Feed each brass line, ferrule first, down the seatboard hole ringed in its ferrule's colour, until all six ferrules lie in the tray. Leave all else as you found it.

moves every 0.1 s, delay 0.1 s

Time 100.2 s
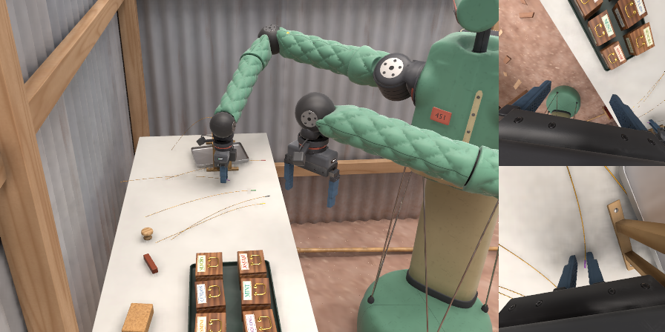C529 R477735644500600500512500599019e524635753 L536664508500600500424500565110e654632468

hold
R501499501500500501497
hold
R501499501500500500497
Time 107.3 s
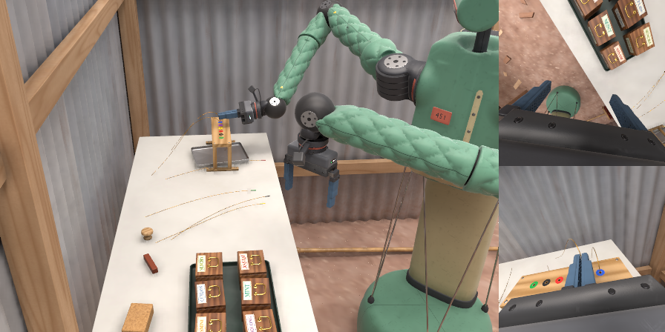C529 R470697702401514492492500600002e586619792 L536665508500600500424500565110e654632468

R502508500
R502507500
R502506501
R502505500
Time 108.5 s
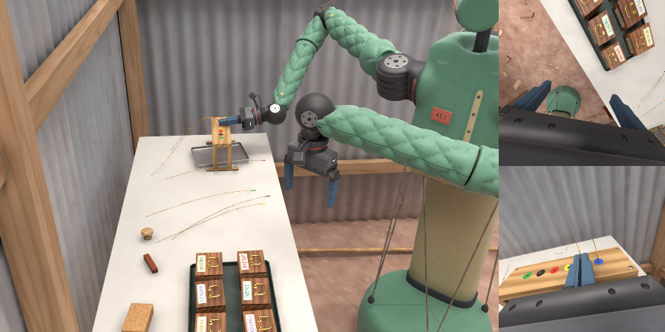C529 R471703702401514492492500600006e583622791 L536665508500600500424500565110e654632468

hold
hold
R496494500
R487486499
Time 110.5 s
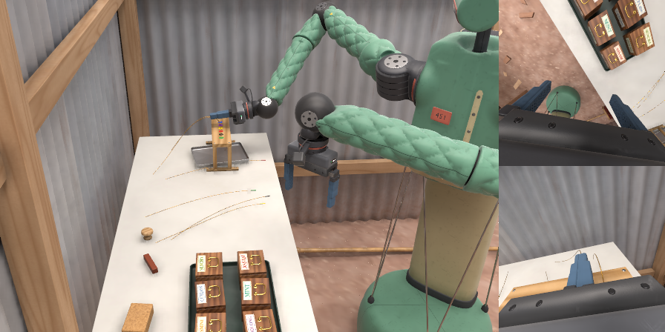C529 R463698701401514492492500600000e581621790 L536665508500600500424500565110e654632468

R511513501
R512513501500500500512
R509509501
hold
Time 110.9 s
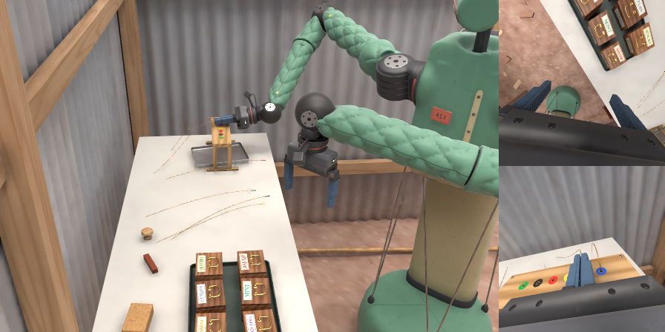C529 R467703701401514492492500600012e581622791 L536665508500600500424500565110e654632468

hold
hold
hold
hold
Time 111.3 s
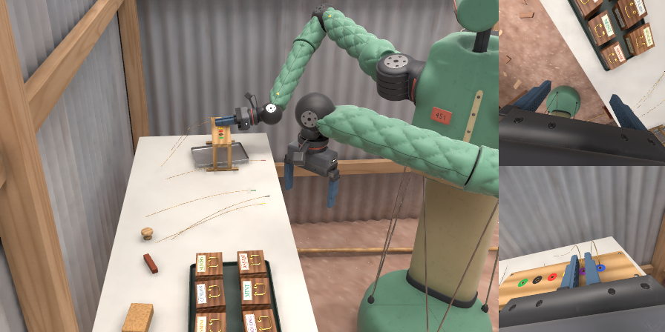C529 R467703701401514492492500600012e581622791 L536665508500600500424500565110e654632468

hold
R517498501500500500504
R533497503
R542497504
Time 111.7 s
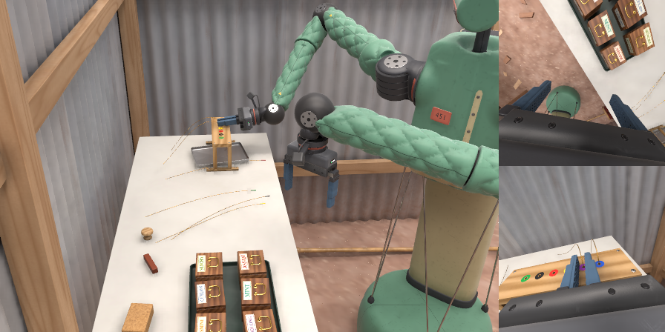C529 R473703702401514492492500600016e585621792 L536665508500600500424500565110e654632468

R540501504500500499500
R529512503500500495500
R517522501500500491500e490492496
R504528499501500488500
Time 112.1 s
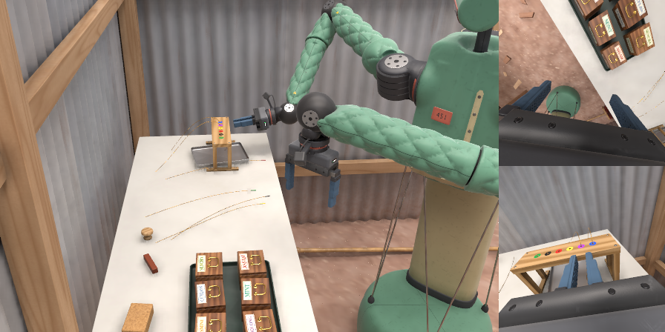C529 R486708703403521492492501600016e589617792 L536664508500600500424500564110e654632468

R493527499501500488500
R480518499501500492500 L502498500
R471507498501500496500
R470500497500500498500
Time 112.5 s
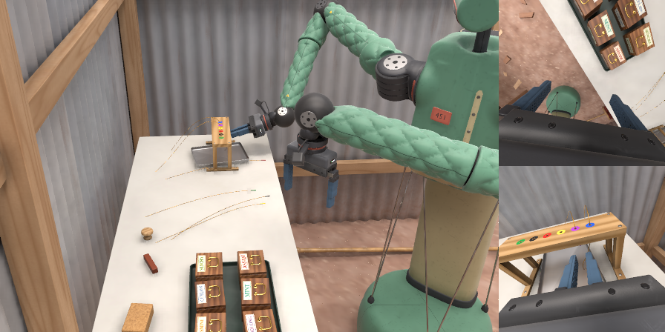C529 R478717702406533492492500600016e580617789 L536664508500600500424500565110e654632468

R477498498
R488498499
hold
L502499501
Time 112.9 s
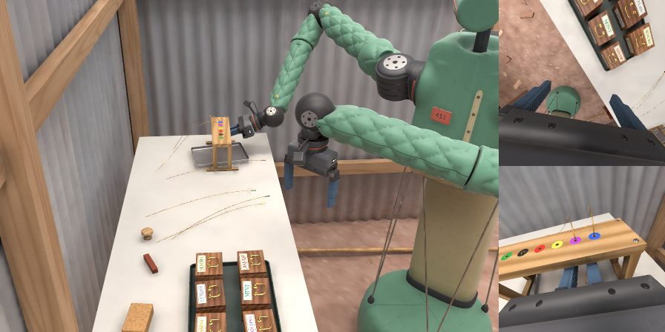C529 R471717702406534492492500600016e577618788 L536664508500600500424500565110e654632468

R501497500500500500497
R501498500
L501498500
hold
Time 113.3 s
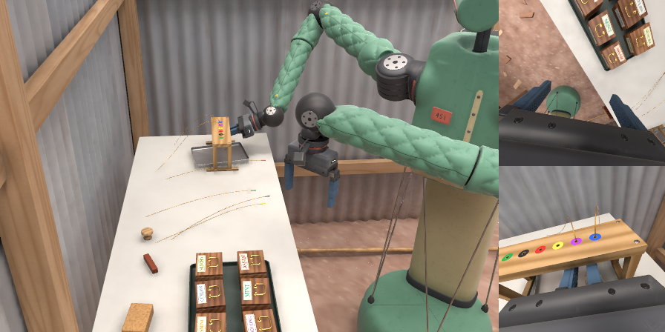C529 R471717702406534492492500600013e577618788 L536665508500600500424500565110e654632468

R501498500500500500497
hold
R502498500500500501497
hold
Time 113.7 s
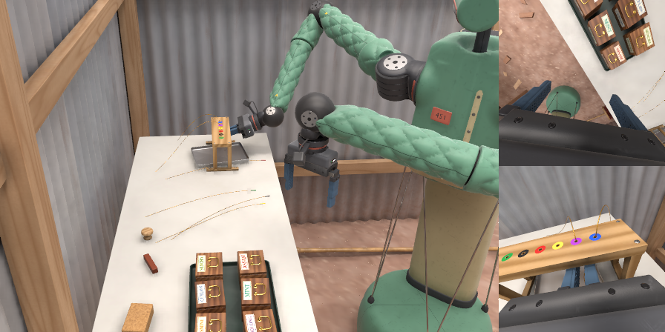C529 R471717702406534492492500600004e577618788 L536664508500600500424500565110e654632468

R501499501500500499497
R502505501500500496500
R503512500501500493500
R504517500501499489500
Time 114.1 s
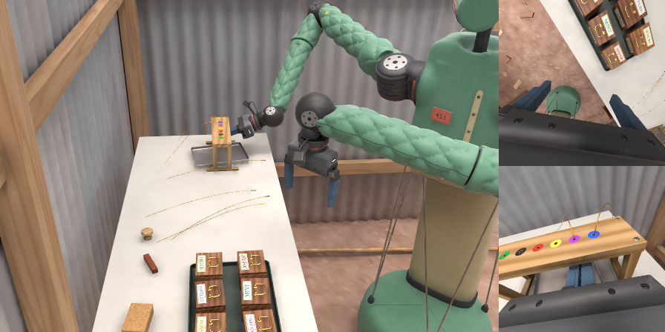C529 R472719702408539492492500600002e575617787 L536664508500600500424500565110e654632468

R504519500501500488500
R504515500501500490507
R503510499501500492510
R502504500
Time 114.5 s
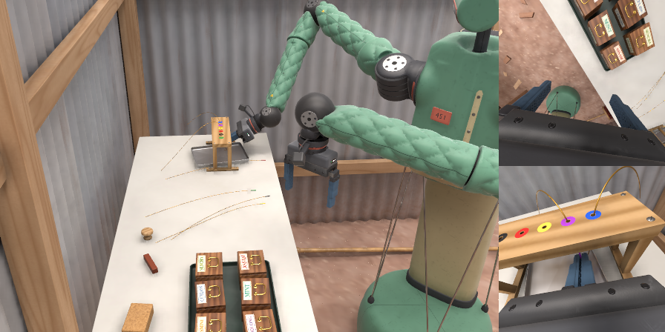C529 R473727702415552493492500600012e571614785 L536665508500600500424500565110e654632468

hold
hold
R501497501
R500492501499500504500
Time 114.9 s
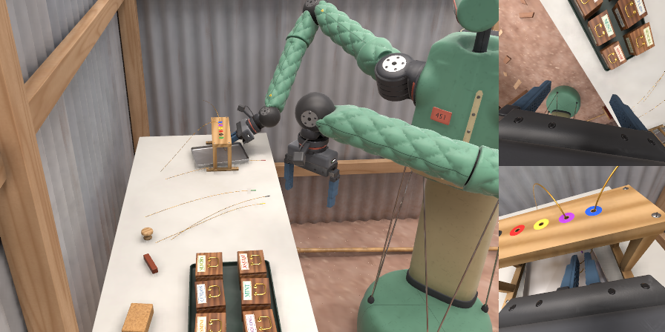C529 R473727702415553493492500600012e571613785 L536664508500600500424500565110e654632468

R498486500499500508500
R497481500499500511500
R496479500499500512500
R497482500499500510500
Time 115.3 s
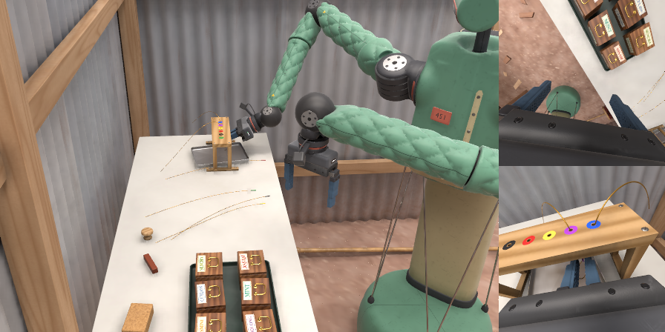C529 R471719702408539492492500600012e575617787 L536664508500600500424500565110e654632468

R499487499500500507500
R500493500500500504500
hold
hold
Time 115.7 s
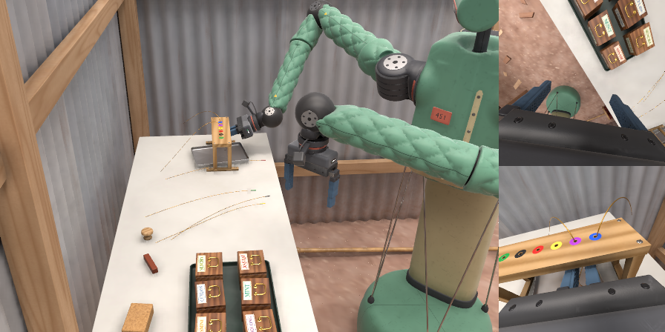C529 R470717702406534492492500600012e576619788 L536665508500600500424500565110e654632468

R502498500500500500497
hold
hold
R501498500500500501497
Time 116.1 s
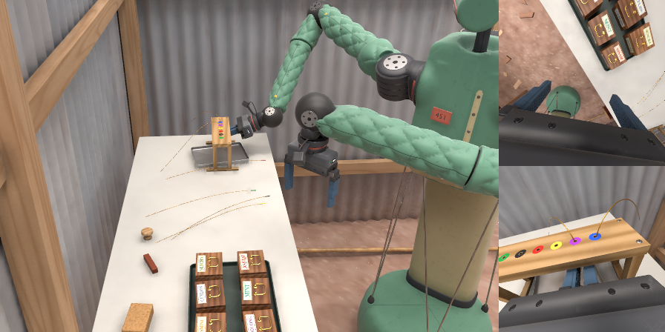C529 R470717702406534492492500600008e576618788 L536664508500600500424500565110e654632468

hold
R501498500500500500500
R502498500500500499500
R505501499500500496500
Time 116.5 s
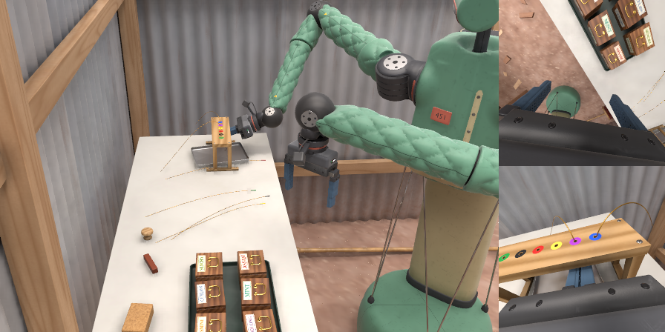C529 R470717701406535492492500600001e576618788 L536664508500600500424500565110e654632468

R508504498501500493500
R509510498501500490500
R507516499501500489500
R506520500501500488500
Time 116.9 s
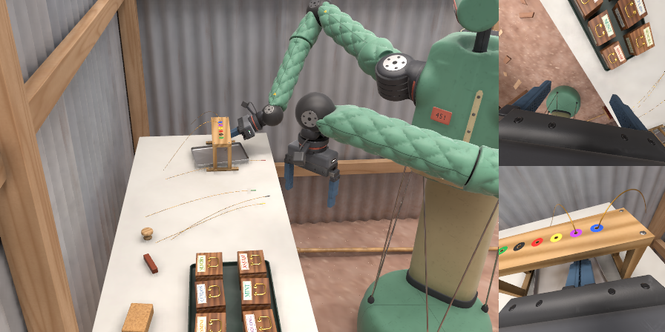C529 R473723701413549493492500600001e574615786 L536664508500600500424500565110e654632468

R505520501501500488500
R504516500501500490500
R504511500501500493500
R502507501500500496500
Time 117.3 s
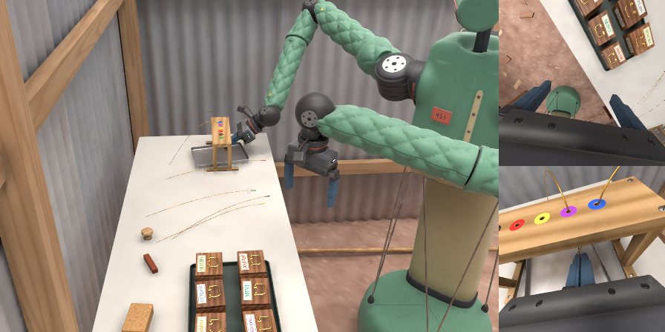C529 R475729701419559493492500600001e569612783 L536664508500600500424500565110e654632468

hold
hold
hold
hold
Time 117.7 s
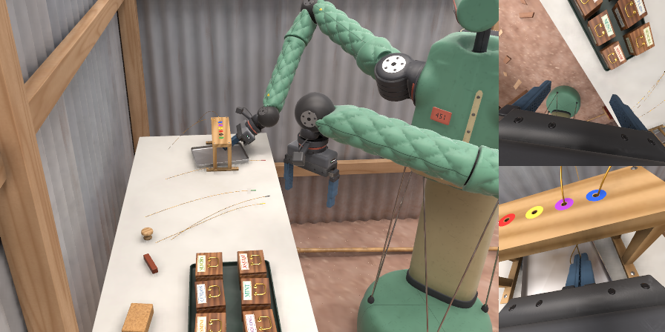C529 R474730701420560493492500600001e569611783 L536665508500600500424500565110e654632468

hold
hold
hold
hold
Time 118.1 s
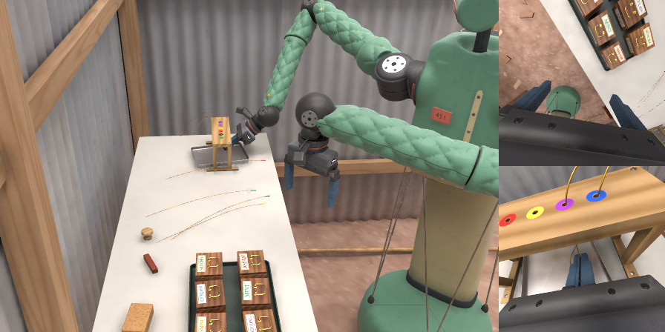C529 R474730701420560493492500600001e569611783 L536664508500600500424500565110e654632468

hold
hold
hold
hold
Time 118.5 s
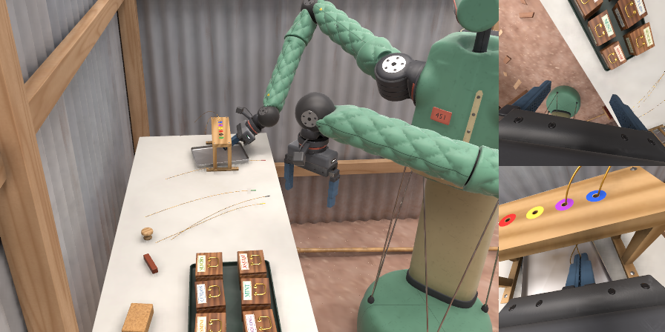C529 R474730701420560493492500600001e569611783 L536664508500600500424500565110e654632468

hold
hold
hold
hold
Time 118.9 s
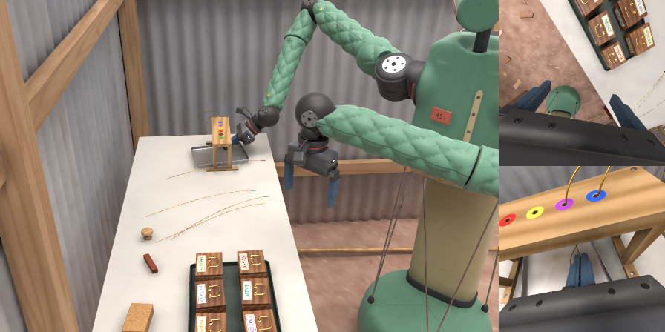C529 R474730701420560493492500600001e569611783 L536664508500600500424500565110e654632468

hold
hold
hold
R501498500500500500511
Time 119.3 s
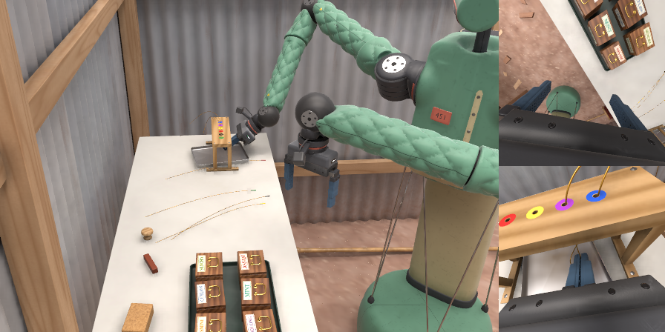C529 R474730701420560493492500600001e569611783 L536664508500600500424500565110e654632468

hold
hold
hold
R506495500500500499500
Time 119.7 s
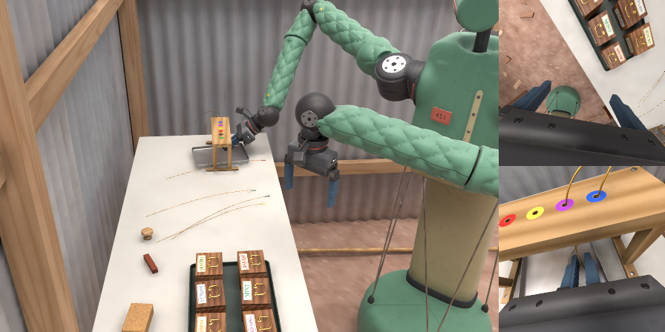C529 R474730701420560493492500600012e569611783 L536664508500600500424500565110e654632468

R516488500501500496500
R525481494501500492500
R530477483501499488500
R530478471501499486500
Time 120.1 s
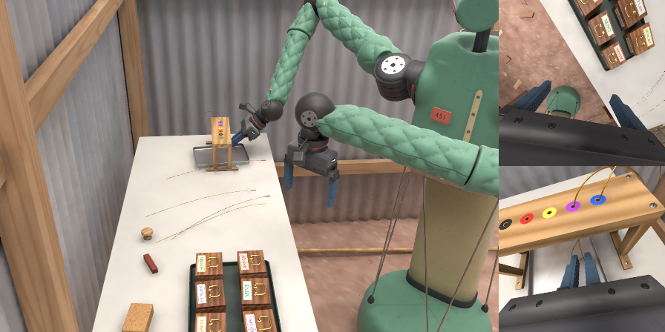C529 R483724698428569494491500600012e572601781 L536664508500600500424500565110e654632468

R525483460501498486500
R520489452501498486500
R516492448501498487500
R513494447501498487500
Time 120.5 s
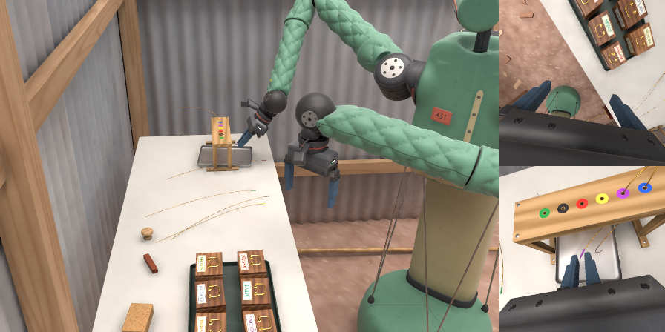C529 R492719676445583494489500599012e562594773 L536665508500600500424500565110e654632468

R512494448501498488500
R511495449501498489500
R512495448501498488500
R511496449502498488500
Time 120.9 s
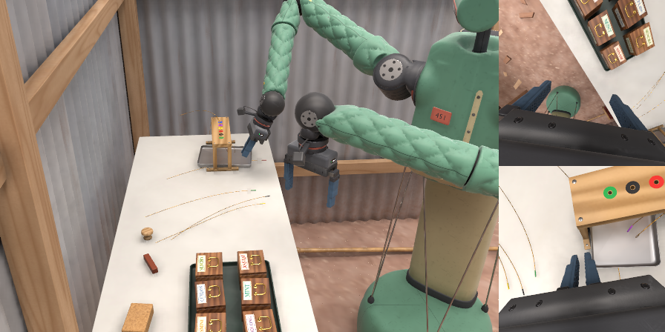C529 R496717657459591494487500599012e545603766 L536664508500600500424500565110e654632468

R511497448502498489500
R511498448501499489500
R512499448501499488500
R512502449502498488500
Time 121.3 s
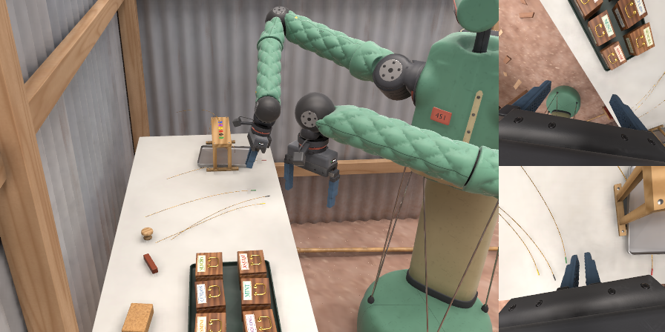C529 R500717634475597496485500599012e528625756 L536665508500600500424500565110e654632468

R511507448502498488500
R510513451502498489500
R510518457502498489500
R509519465502499491500
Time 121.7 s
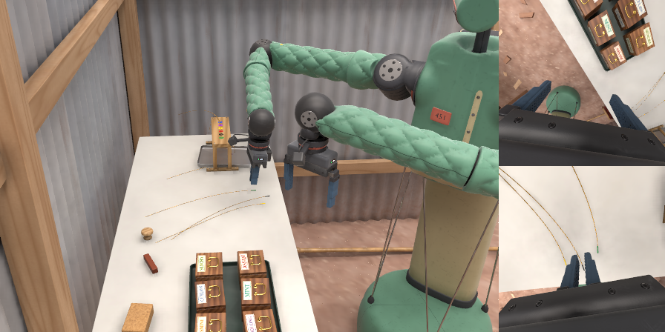C529 R504723614493600499482500598012e514653740 L536665508500600500424500565110e654632468

R507516474501499493500
R505511485500499496500 L502498501
hold
hold
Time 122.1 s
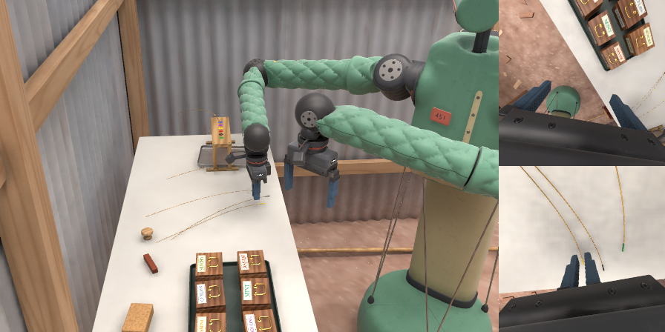C529 R506728606500600500481500598012e510663732 L536665508500600500424500565110e654632468

hold
hold
R501499500
L501499500
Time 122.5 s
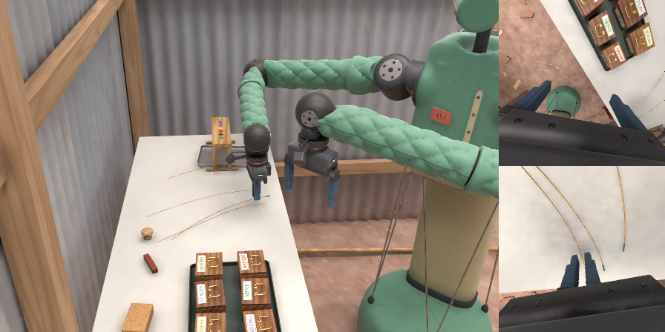C529 R506728606500600500481500598012e510663732 L536665508500600500424500565110e654632468

R500499500
hold
L502498500
hold
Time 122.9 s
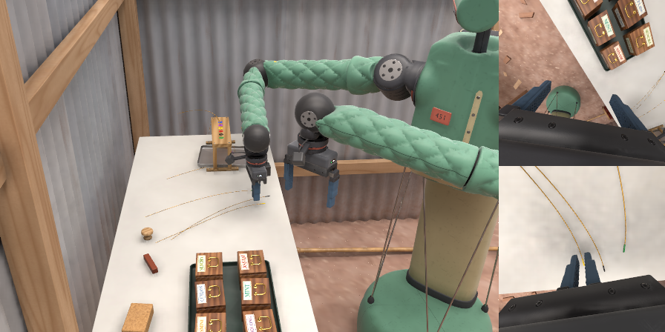C529 R506729606500600500481500598012e510663732 L536665508500600500424500565110e654632468

hold
hold
hold
hold
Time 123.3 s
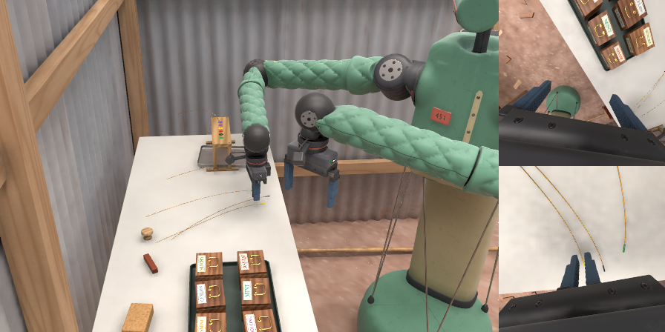C529 R506729606500600500481500598012e510663732 L536665508500600500424500565110e654632468

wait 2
R505506500500499500500
R509513499
R508514499501499500500
R504509500e498507495
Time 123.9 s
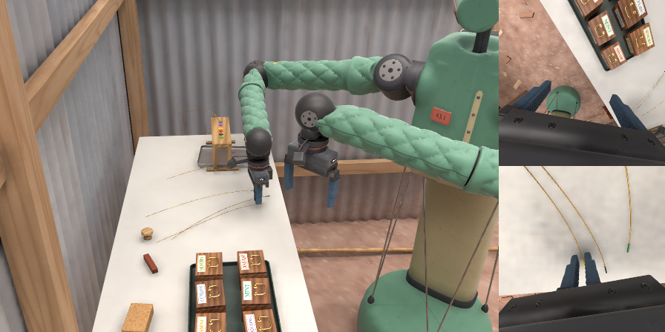C529 R508733606500600500480500598012e510665731 L536665508500600500424500565110e654632468

R503505500e498504496
hold
hold
R501499500500500500497
hold
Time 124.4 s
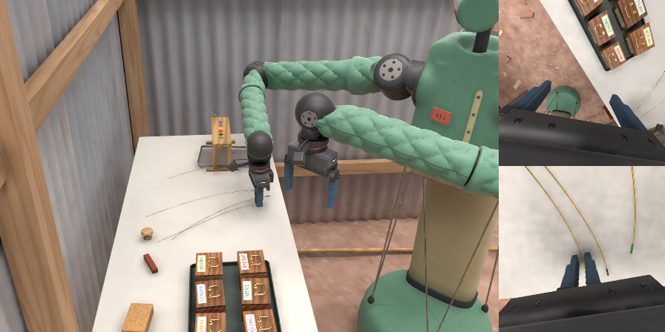C529 R508735606500600500479500598012e510665731 L536665508500600500424500565110e654632468

hold
R501500500500500500497
hold
R502499500500500500497
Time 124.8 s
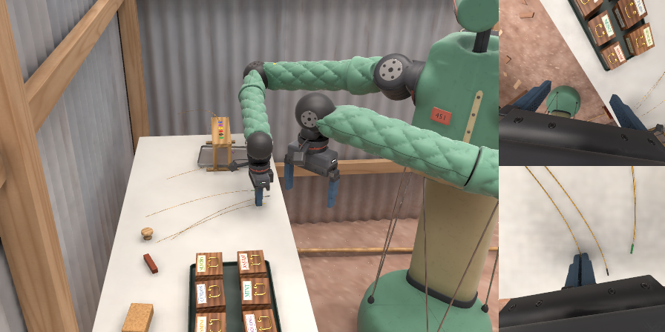C529 R508735606500600500479500598003e510665731 L536664508500600500424500565110e654632468

hold
hold
R501499501500500500507
hold
hold
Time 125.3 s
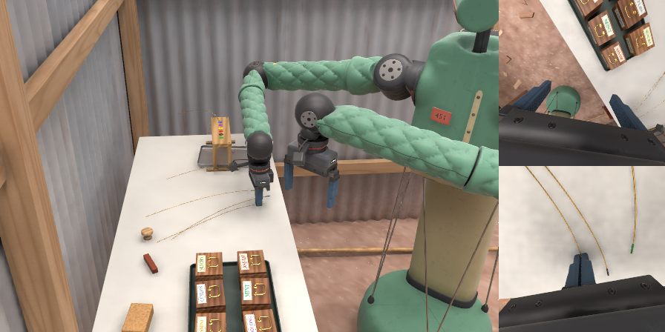C529 R508735606500600500479500598002e510665731 L536665508500600500424500565110e654632468

hold
R502499500
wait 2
R496489503499500504500
R489477507498500508500
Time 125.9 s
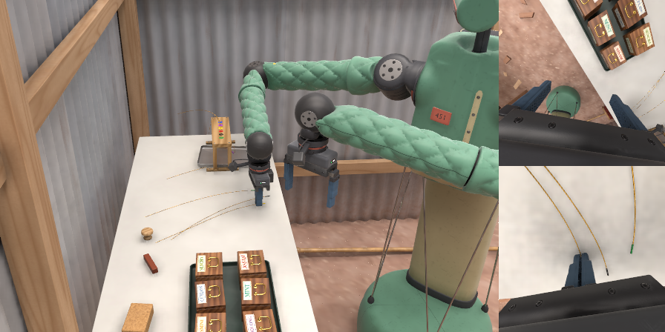C529 R507734606498600500480500598002e510664732 L536665508500600500424500565110e654632468

R482464513497501511500
R477458517497501514500
R475457521497501516500 L502498501
R474459524497502516500
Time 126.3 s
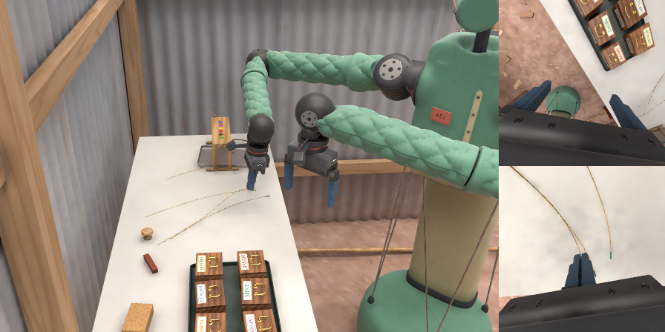C529 R498718613479598496481500598002e514650741 L536664508500600500424500565110e654632468

R473461527497502517500
R474464529497502516500
R474466532497502516500
R473468534498501517500
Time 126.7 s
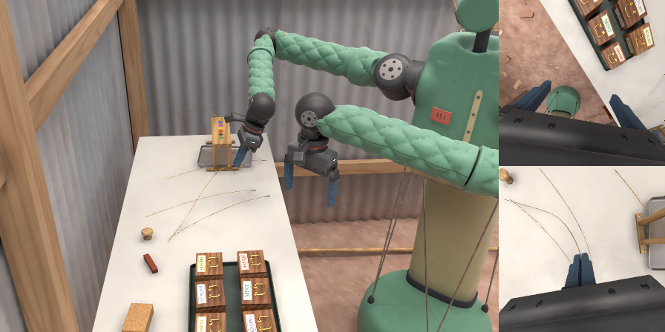C529 R486703625456590492484500599002e524631753 L536664508500600500424500565110e654632468

R474472536498501517500e528462524
R474474538497502516500e530465522
R475476539497502516500
R476477540498501516500
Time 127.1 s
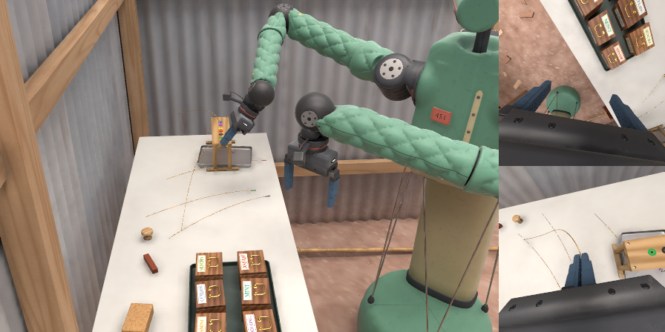C529 R474692641436576491486500599002e539612764 L536664508500600500424500565110e654632468

R478480541498501517500
R479481543498502517500
R483484545498502518500
R486487547498502518500
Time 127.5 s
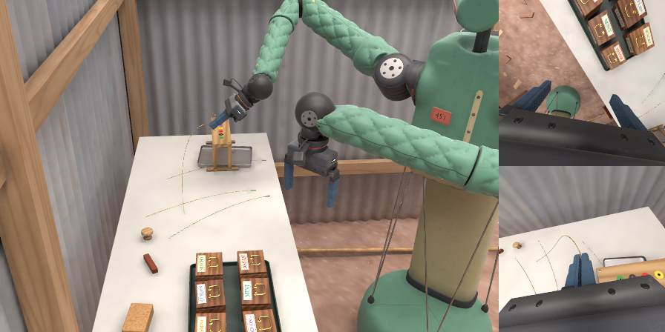C529 R465684660419558490488500599002e555600771 L536664508500600500424500565110e654632468

R494493547498502518500
R501499548498502518500
R510507545498501517500
R516513544499501516500
